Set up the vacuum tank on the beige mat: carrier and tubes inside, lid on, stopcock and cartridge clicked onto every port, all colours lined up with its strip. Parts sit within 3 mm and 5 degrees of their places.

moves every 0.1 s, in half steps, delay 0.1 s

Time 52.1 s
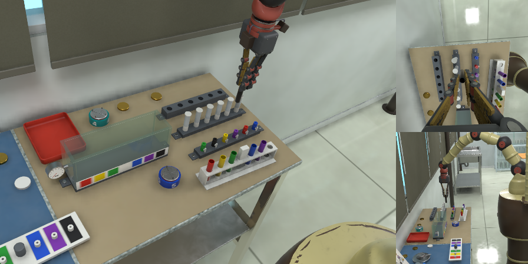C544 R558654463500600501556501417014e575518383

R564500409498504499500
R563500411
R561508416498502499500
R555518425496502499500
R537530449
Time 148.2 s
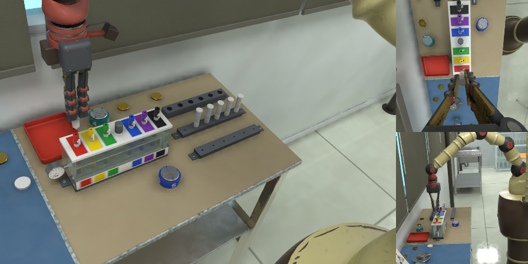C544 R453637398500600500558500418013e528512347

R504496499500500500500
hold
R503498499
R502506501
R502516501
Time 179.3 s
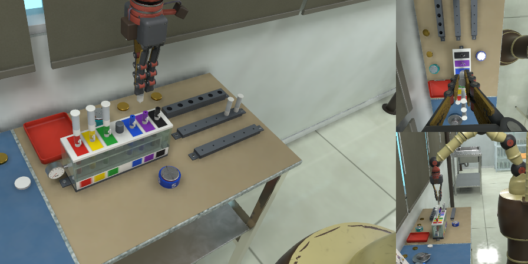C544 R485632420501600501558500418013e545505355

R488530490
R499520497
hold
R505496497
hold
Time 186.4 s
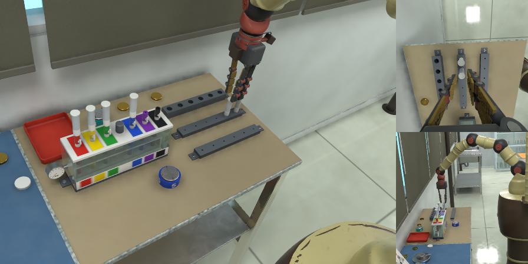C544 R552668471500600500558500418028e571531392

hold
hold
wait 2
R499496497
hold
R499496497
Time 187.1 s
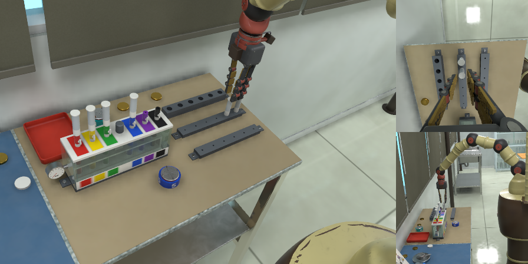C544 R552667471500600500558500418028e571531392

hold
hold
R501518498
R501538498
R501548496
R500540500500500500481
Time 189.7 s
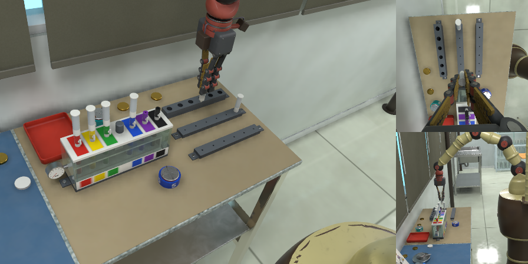C544 R525649450500600501558500418013e560516375

R430446443
R430446443
R430446443
R430446443
R429452445
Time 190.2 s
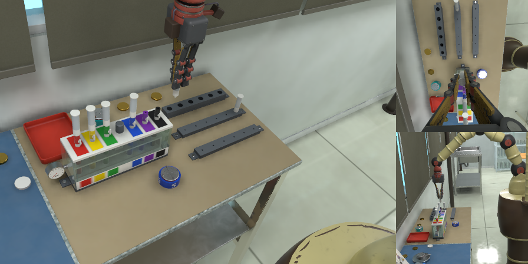C544 R505635435500600501558500418013e554507363

R433464446
R447490456
R462514467
R481534481
R492538491
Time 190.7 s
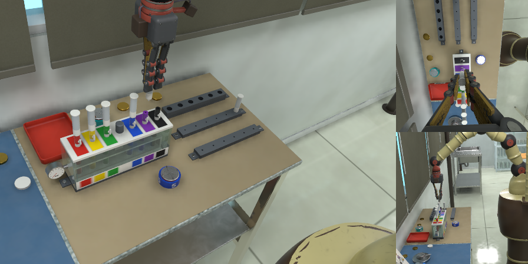C544 R490633423501600500558500418013e548505356

R501524498
R503504499500500500500
hold
hold
hold
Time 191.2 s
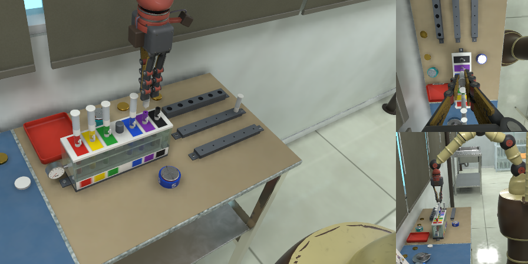C544 R489637423501600500558500418013e546508357

hold
hold
R506496500
hold
hold
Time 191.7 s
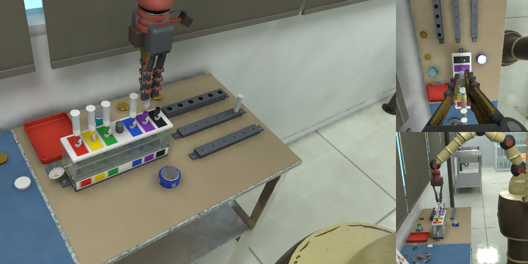C544 R490637423501600500558499418013e546508358

hold
R503508499
R503518499
R503520499
R502516501
R504522499
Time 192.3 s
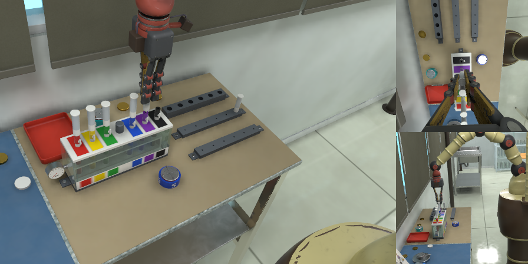C544 R490641423501600500558499418013e545509359

R504532499
R505530497
hold
R505504497
R505490497
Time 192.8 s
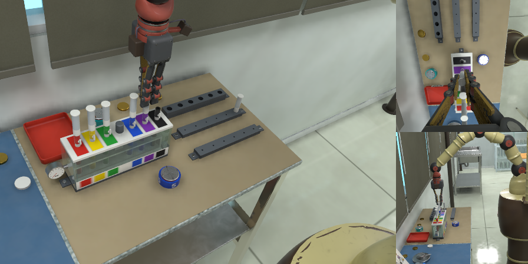C544 R490643423500600500558500418013e544511360

R505488497
hold
R505488497
Re488502511
hold
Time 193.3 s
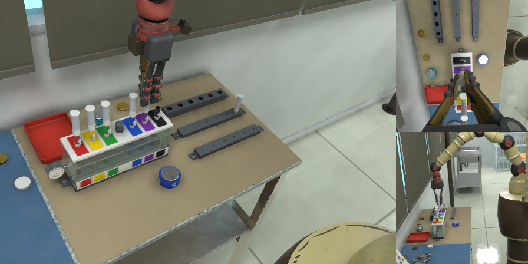C544 R490642423500600500558500418013e545510359

hold
hold
R504500499501500498510
R504504499501500498515
hold
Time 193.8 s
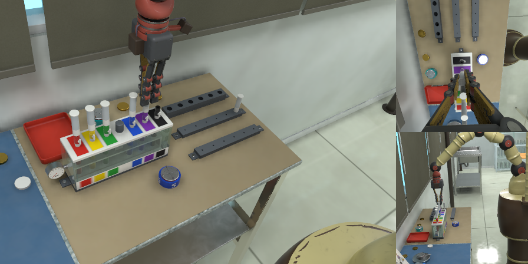C544 R489642423500600500558499418013e544509359

hold
R503498497
R503498497
hold
hold
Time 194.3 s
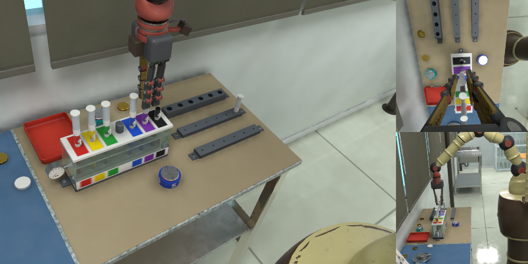C544 R490643423501600500558499418028e544510360

hold
R503462499
R504430499
R513430506
R529460515
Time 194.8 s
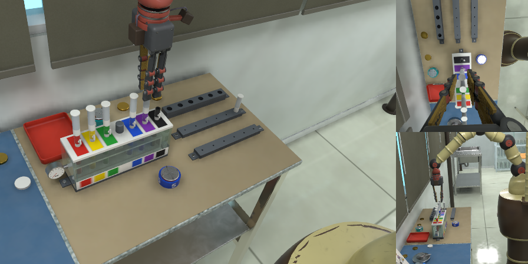C544 R490634423501600500558499418028e546507357

R548490536
R564510551
R575526557
R579532556
R581534556502500501500
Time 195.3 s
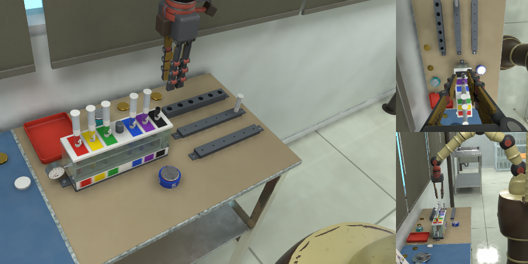C544 R505636435501600499558499418028e552506362

R578536558
R578536558
R580536558
R580536558
R580536558
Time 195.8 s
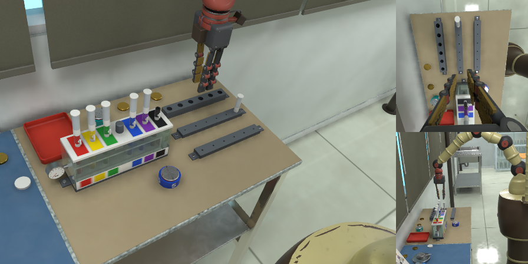C544 R525646450501600499558499418028e559513373

R578536558502500501500
R578536558
R580536558
R578536558
R575536555
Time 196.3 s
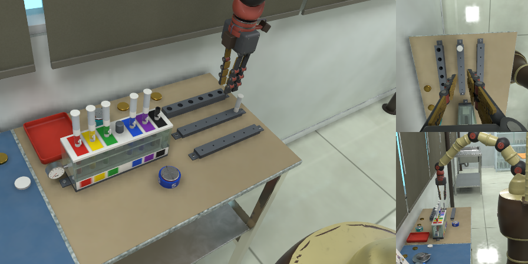C544 R546657466500600499558499418028e568522385

R568538550
R551536537
R531532520
R512516508
R503504499
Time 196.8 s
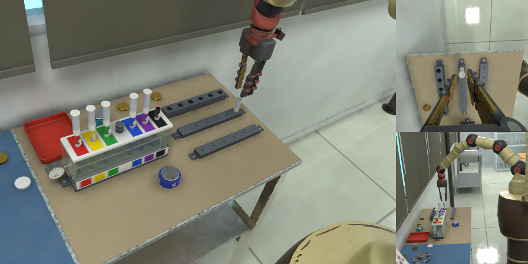C544 R560667477500600499558499418028e575533395

hold
hold
R499496497
hold
R497496497
hold
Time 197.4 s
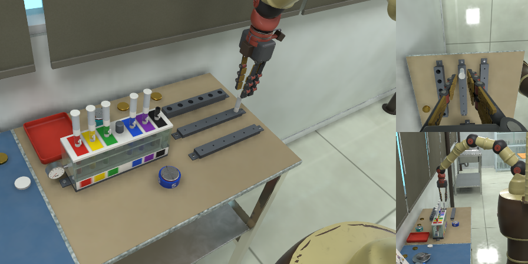C544 R560667477500600500558500418028e575533395

hold
R499496496
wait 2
R501518498
R501538498
R501548496
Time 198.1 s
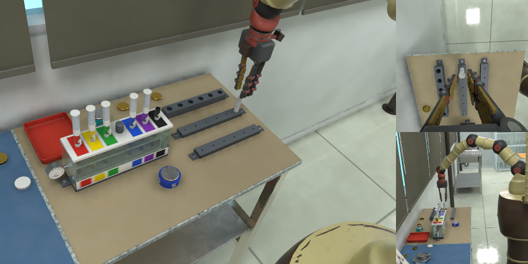C544 R560668477500600500558500418028e575534395

R500538500502500501481
R501524498
R499506497
R499498497
hold
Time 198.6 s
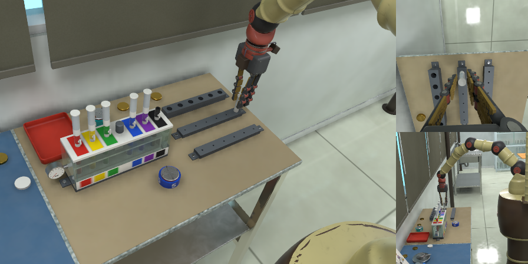C544 R560678477500600500558500418023e575539398

hold
hold
hold
R501496498500500500494
hold
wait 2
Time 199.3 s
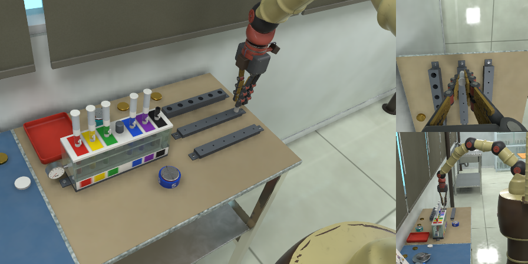C544 R560678477500600500558500418014e574540398

R501476498
R497454495
R486438485
R470438474
R452440460498500499504
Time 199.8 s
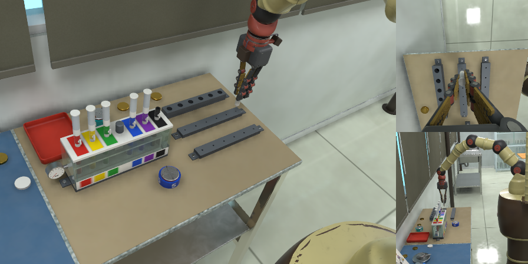C544 R558669475500600501558500418013e574534395

R438442451
R427444444
R426444442
R427444440
R428446440
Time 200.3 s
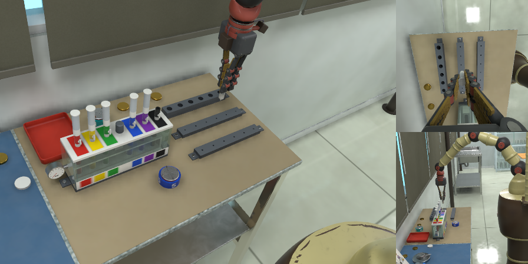C544 R540654462501600501558500418013e567521384

R428448442
R428446442
R428446442
R428446442
R428446440
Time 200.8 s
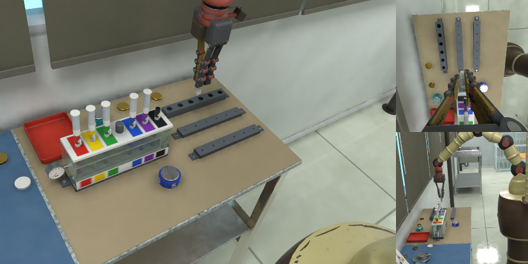C544 R520641446501600501558500418013e560511371

R430448443
R430452443
R433464446
R445488454
R460514467
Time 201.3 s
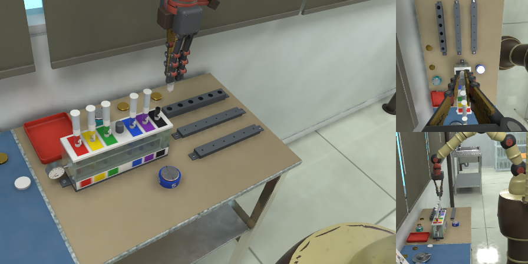C544 R501630431501600500558500418013e553504360

R479534481
R492538491
R501524498
hold
R503496497
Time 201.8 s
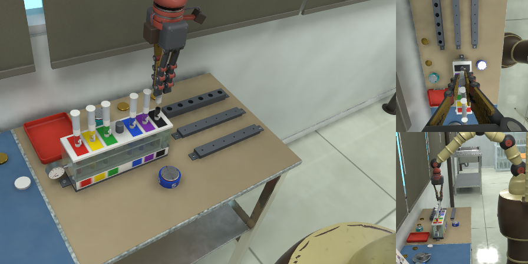C544 R497637428500600500558499418013e549507360

R503496497
hold
hold
R504498501
R506496502
